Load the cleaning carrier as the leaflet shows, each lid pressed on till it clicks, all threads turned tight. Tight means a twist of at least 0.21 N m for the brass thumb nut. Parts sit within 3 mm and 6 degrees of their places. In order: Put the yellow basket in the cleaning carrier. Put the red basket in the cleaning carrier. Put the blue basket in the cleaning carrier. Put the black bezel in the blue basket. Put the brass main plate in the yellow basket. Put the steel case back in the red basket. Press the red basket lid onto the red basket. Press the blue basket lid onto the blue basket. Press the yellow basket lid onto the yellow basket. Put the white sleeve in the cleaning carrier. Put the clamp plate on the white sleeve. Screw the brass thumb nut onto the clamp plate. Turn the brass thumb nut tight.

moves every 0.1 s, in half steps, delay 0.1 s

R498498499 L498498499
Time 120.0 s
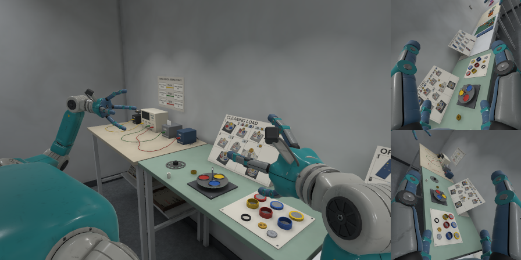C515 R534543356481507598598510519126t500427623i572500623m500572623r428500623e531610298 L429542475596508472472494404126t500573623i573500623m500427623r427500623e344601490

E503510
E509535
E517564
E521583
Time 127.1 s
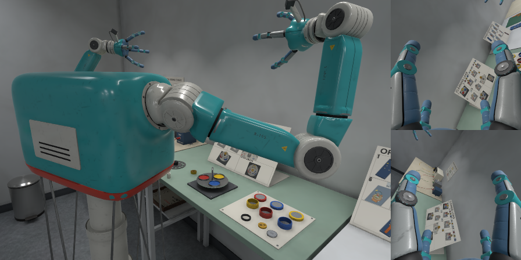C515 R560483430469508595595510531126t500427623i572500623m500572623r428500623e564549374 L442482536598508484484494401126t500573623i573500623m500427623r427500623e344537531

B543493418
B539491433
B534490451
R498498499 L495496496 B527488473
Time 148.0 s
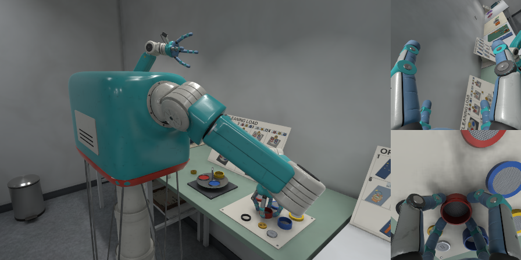C515 R565631440500600500582500443046t500471623i530500623m500530623r470500623e554567369 L491482546588508454454494411126t500573623i573500623m500427623r427500623e403537575

Rt500502500i499500500m500498500r501500500
Rt500506498i494500498m500492497r507500498
R497496501t500510497i488500496m500485495r512500496
R487486509t500512496i485500495m500483494r516500494
R475476517502500497500t500511496
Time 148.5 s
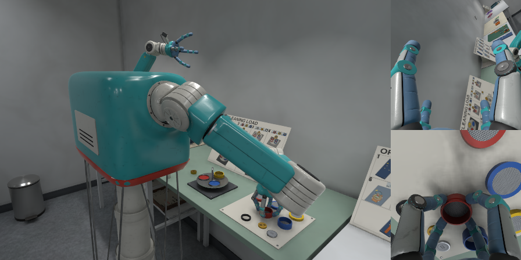C515 R564630441500600500582500442042t500473623i528500623m500529623r472500623e555567370 L491482546588508454454494411126t500573623i573500623m500427623r427500623e403537575

R465472525509504489500r514500495
R457474530516508482500e483522497
R449476536523510479500
R443476542527510479500
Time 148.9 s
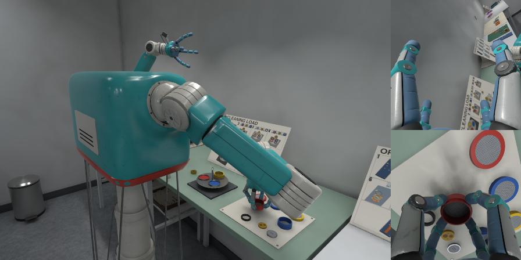C515 R555625449512599511579497439042t500473623i528500623m500529623r472500623e552571370 L491482546588508454454494411126t500573623i573500623m500427623r427500623e403537575

R436474549528510485500
R430474555529512492500
R428474558524512499500
R425474562519512507500
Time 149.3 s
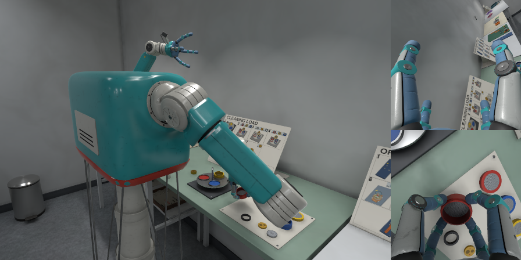C515 R540620461521593530573506432042t500473623i528500623m500529623r472500623e546579375 L491482546588508454454494411126t500573623i573500623m500427623r427500623e403537575

R425474566515510514500e465544566
R425476566511510516500e467536574
R425476566509512515500e485516580
R424478568506510516500e499498587
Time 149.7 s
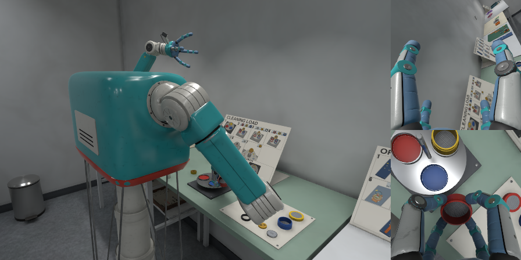C515 R526615474514592537567518428042t500473623i528500623m500529623r472500623e541586387 L491482546588508454454494411126t500573623i573500623m500427623r427500623e403537575

R426480569503510518500e508484595
R427480570498510518500e512472605
R429484571488510516500e508458621
R436488571476510516500e499444629
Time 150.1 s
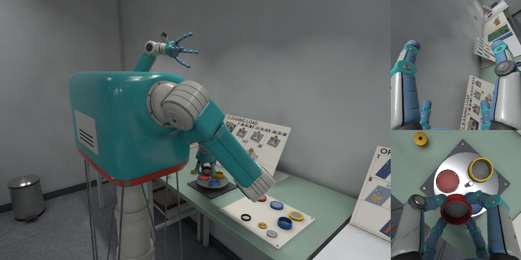C515 R509612490506593536558526423042t500473623i528500623m500529623r472500623e542583408 L491482546589508454454494411126t500573623i573500623m500427623r427500623e403537575

R456496567469510511500e486444616
R478506557469510509500e472460593
R509516531470508507500
R533520504472506503500
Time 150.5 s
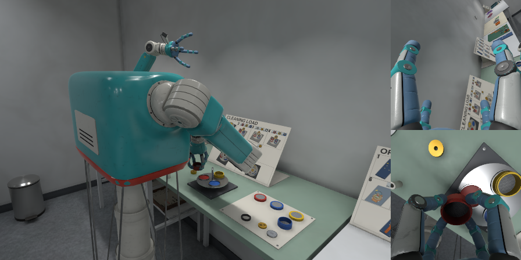C515 R503613503501599510549509413042t500473623i528500623m500529623r472500623e538571436 L491482547589508454454494411126t500573623i573500623m500427623r427500623e403537575

R539518491480506502500
R530512490490504501500
R516504494
R505500496
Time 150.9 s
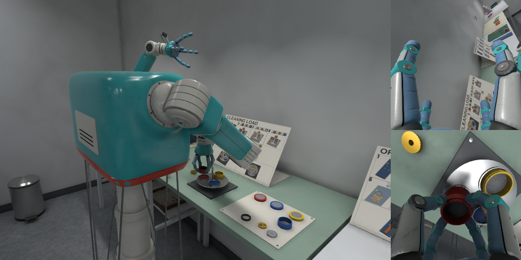C515 R509616502500600500546500411042t500473623i528500623m500529623r472500623e539570436 L491482546588508454454494411126t500573623i573500623m500427623r427500623e403537575

hold
hold
R500510500
R499522502
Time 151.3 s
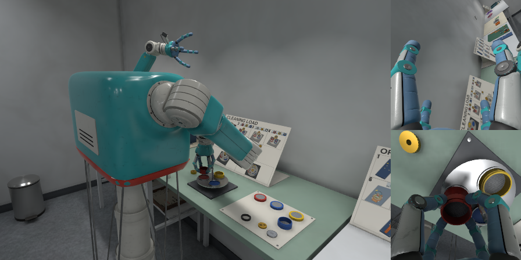C515 R510617502500600500546501411042t500473623i528500623m500529623r472500623e539570436 L491482546588508454454494411126t500573623i573500623m500427623r427500623e403537575

R497522501
R498518499
R498514499
R498510499t500508497i490500496m500488496r511500496
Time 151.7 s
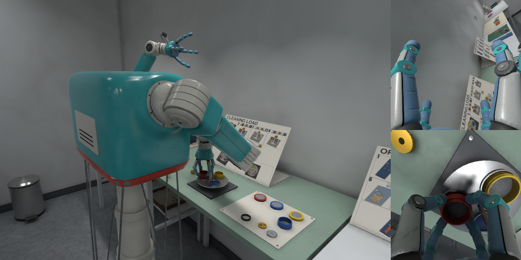C515 R510622502500600500546500411042t500473623i528500623m500529623r472500623e538571435 L491482546588508454454494411126t500573623i573500623m500427623r427500623e403537575

R498506499t500503499i496500499m500496499r504500499
R498502499t500499500i501500500m500501500r499500500
Rt500498500i502500500m500502500r498500500
Rt500497500i503500500m500503500r497500500
Rt500496500i504500500m500504500r496500500
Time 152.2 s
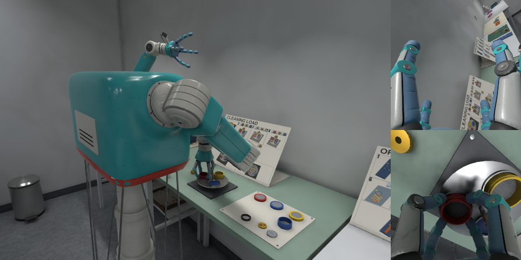C515 R510624502500600500546500411046t500471623i530500623m500531623r471500623e538572435 L491482546588508454454494411126t500573623i573500623m500427623r427500623e403537575

Rt500494500i506500500m500505500r495500500
Ri504500500
Rm500502500r497500500
hold
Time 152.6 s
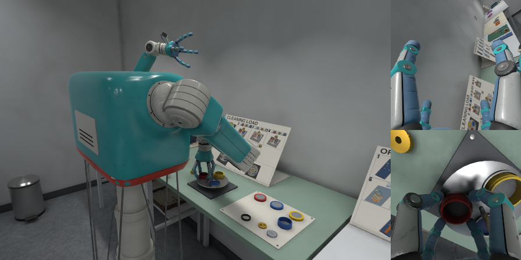C515 R510624502500600500546500411056t500466623i535500623m500535623r466500623e538572435 L491482546588508454454494411126t500573623i573500623m500427623r427500623e403537575

R501478498
R503456495506498499500t500499500i501500500m500501500r499500500
R506444490517496496500
R511442483528496494500e533502459
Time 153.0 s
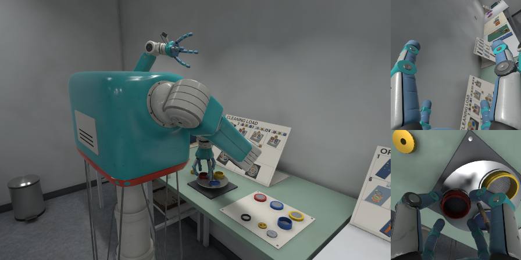C515 R510619502500600502547502412058t500465623i536500623m500536623r465500623e539571435 L491482546588508454454494411126t500573623i573500623m500427623r427500623e403537575

R517440473533494493500e538504444
R526440462532492490500e542498434
R541446450530492486500
R552456436527492484500
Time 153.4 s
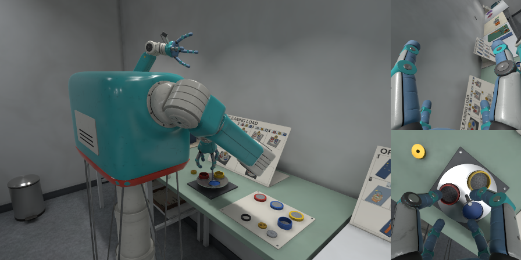C515 R514606497505597525552519416059t500464623i536500623m500536623r464500623e548570423 L491482546588508454454494411126t500573623i573500623m500427623r427500623e403537575

R560470427515490484500
R564484422502490485500
R566496421495492485500
R568504422490492486500
